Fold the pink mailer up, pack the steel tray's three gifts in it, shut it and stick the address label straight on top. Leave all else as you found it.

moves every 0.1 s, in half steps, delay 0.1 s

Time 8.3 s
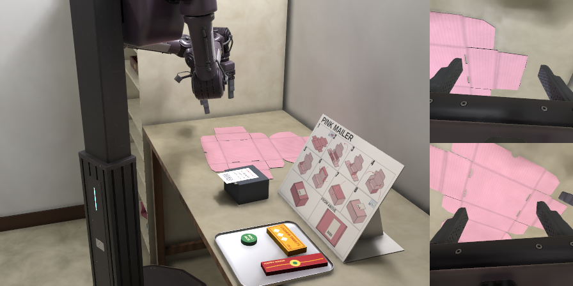C523 R507649716504600502441501581092e495611629 L490678768517598503483500598110e405597744

R499562411504526493500
R499560411503526492500
R499560411502526494500
R501560410503526495500
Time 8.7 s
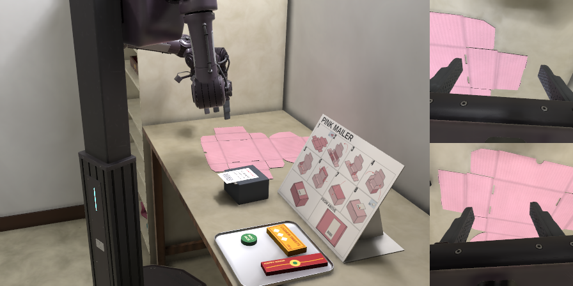C523 R507662696510599503459501591080e496610607 L490678768517598503483500598110e405597744

R500558409504526493500
R500558409503526492500
R500556416503526492500
R501534448503516495500
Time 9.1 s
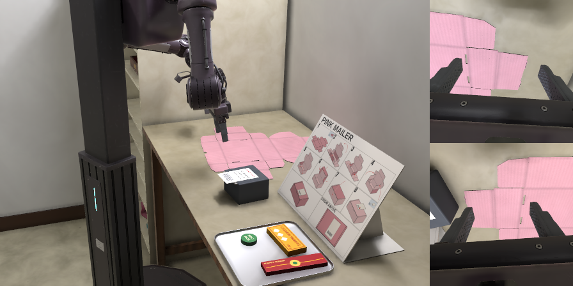C523 R507677675516599503481500598080e492604587 L490678768517598503483500598110e406597744

R499510483501504498500
hold
hold
hold
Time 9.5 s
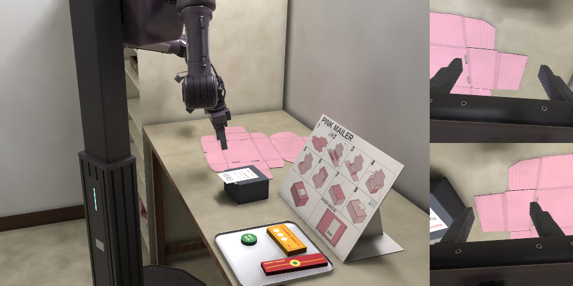C523 R507678673517598503483500598080e491603585 L490678769517598503483500598110e406597744

Re507500500
Re517498497
R498498499e519496496
Re511496498
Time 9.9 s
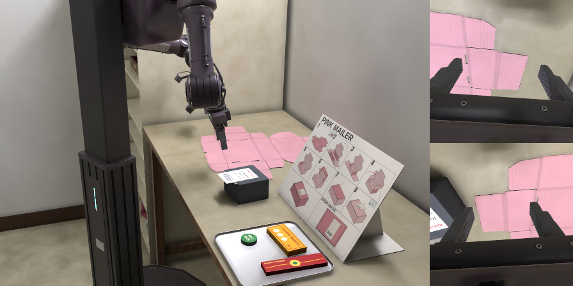C523 R507678673517598503483500598080e494602584 L490678768517598503483500598110e406597744

R498500499
hold
hold
hold
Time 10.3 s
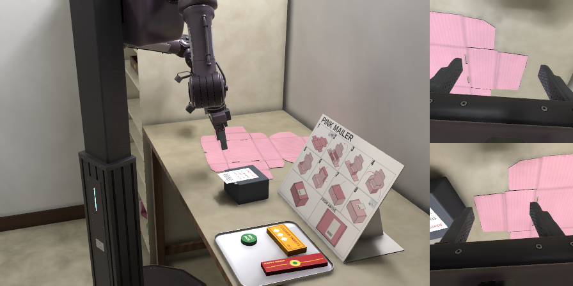C523 R507678673517598503483500598080e495602584 L490678768517598503483500598110e406597744

hold
hold
R499498502
R499498504e512500500
R499500504e522498500
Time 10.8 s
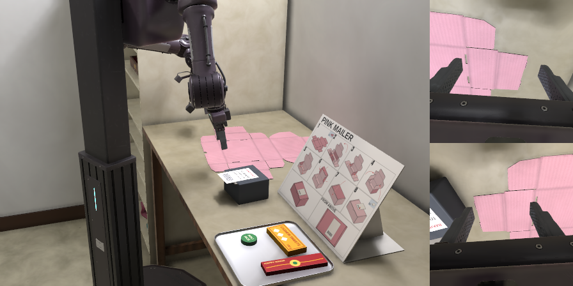C523 R507678673517598503483500598080e496602584 L490678768517598503483500598110e406597744

Re524496499
R499500497e520496499
R499500494e516496498
Re507498500
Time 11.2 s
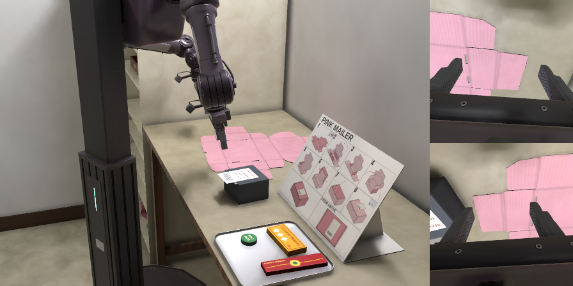C523 R507679673517598503483500598080e502601584 L490678768517598503483500598110e406597744

R498498496
hold
hold
hold
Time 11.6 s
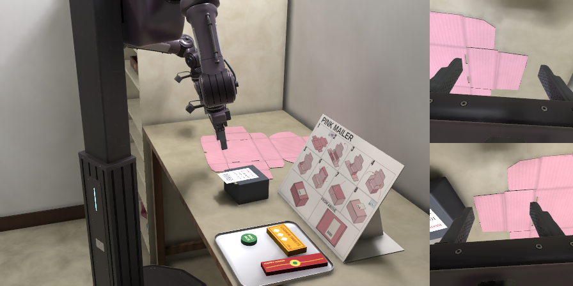C523 R507678673517598503483500598080e502601584 L490678768517598503483500598110e406597744

hold
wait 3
R498518499500500500460 L501518498500500500460
R500536500500500500460 L502536497500500500460
R502544501500500500460 L502544497500500500460
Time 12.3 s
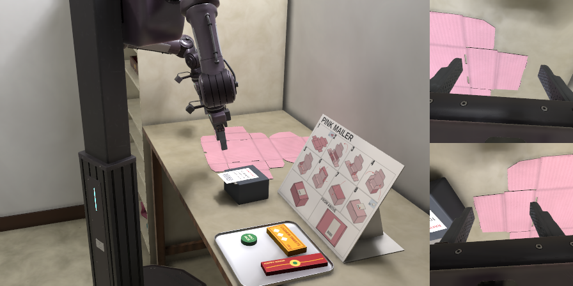C523 R507681673517598503483500599080e502601585 L490681768517599503483501598110e407597744

R500544500 L504542498
R499542502500502500460 L505542496501502498460
R499542502500502500460 L504542498503502499460
R500542500500500500460e507508519 L504542498502500501460
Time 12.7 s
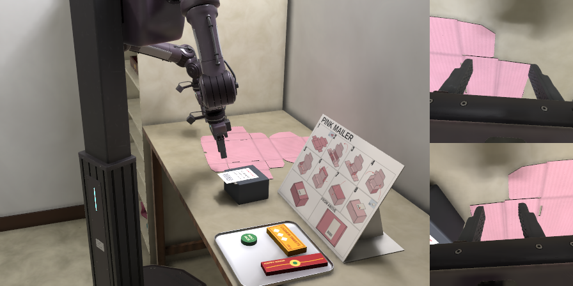C523 R507691674517599502484501599040e502603589 L491691768517598502484500599070e410598742

R502542501e507508519 L504542498500500500460
R502544501e499508521 L505542496501500498460
R499542502 L502540497501500498460
R498534499 L502534497500500500460
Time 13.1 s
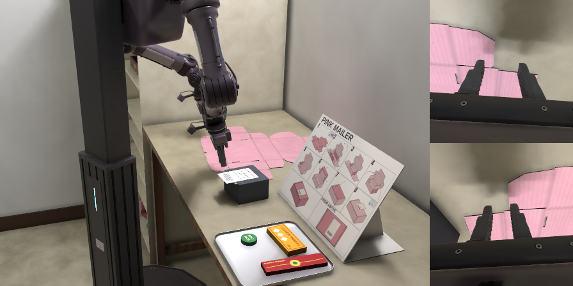C523 R508700674517599502483501599018e503604592 L492700768517599503483500599040e414599741

R498526499 L499526497
R499520497 L498518496
R498514499 L498514499
R498506499
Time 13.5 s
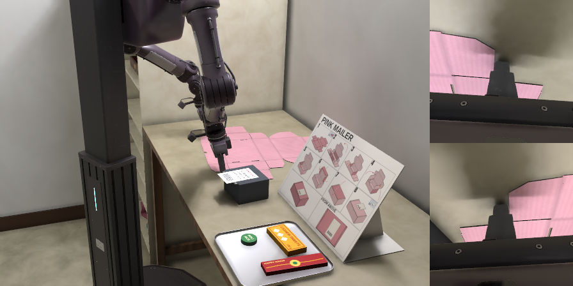C523 R508706674517599502483501599000e502606595 L493706767517599503483500599000e419599739

hold
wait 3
R498500499
L498500499
hold
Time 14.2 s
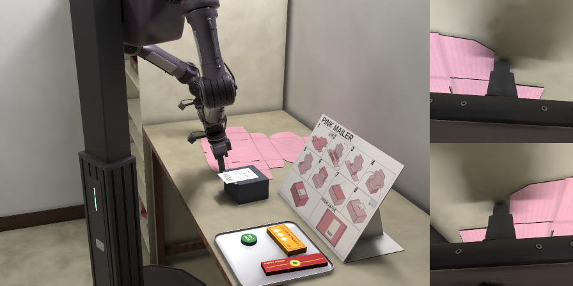C523 R508707674517599502483501599000e502606595 L493707768517599503483500599000e420599739

hold
R500502500 L498502499
R500504500 L498504499
hold
hold
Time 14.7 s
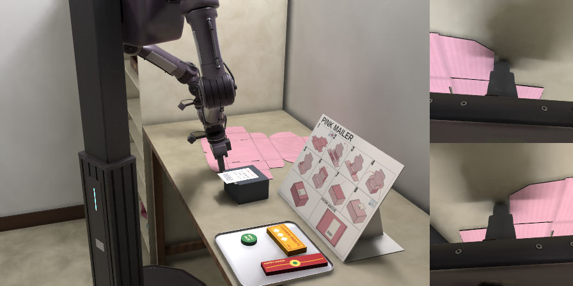C523 R508707674517599502483500599000e502606596 L493707768517598503483500599000e421599739

R500502507 L500502493
R501500513 L502498487
R504498512503498499500 L495498482500498500500
R505498503503494499500 L486498481500494500500
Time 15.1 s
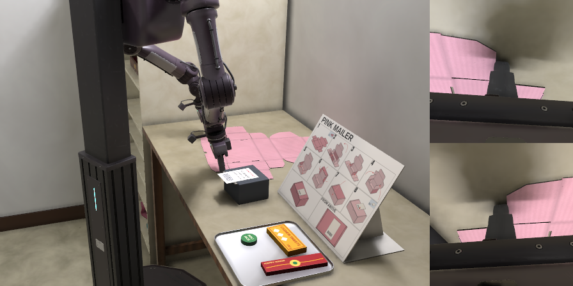C523 R508707675517599502483501598000e502606596 L492707767517599504482499598000e419599739

R510498499503488499500 L473498473498490499500
R513498494503484499500 L465498465497486498500
R515498495503482499500 L463500461498484499500
R515498495503482499500 L465500463498484499500
